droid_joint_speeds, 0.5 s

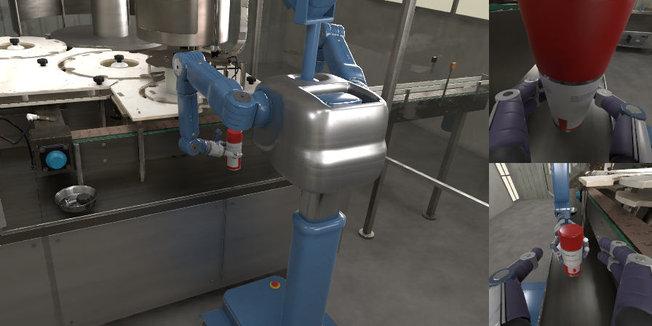R joints 127 12 115 75 -67 -78, 457 -48 238, 0 95 -31, 100 0 0, 85, tips 0 -52 146, 12 51 147, -12 51 147. L joints 108 8 110 93 -68 -94, 458 43 119, 16 -93 -34, -99 -17 0, 56, tips 0 36 144, 12 -36 146, -12 -38 146. Torso joints 745. Camera -998 793 905, 78 -43 -46, -45 -89 7

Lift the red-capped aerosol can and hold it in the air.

[-0.14, -0.46, -0.06, 0.46, -0.19, -0.12, 0.40, 0.000, 0.016, -0.001, 0.000, -0.012, 0.000, 0.000, -0.012, 0.000, 0.00, 0.00, 0.00, 0.00, 0.00, 0.00, 0.68, 0.000, 0.000, 0.000, 0.000, 0.000, 0.000, 0.000, 0.000, 0.000, 0.000]
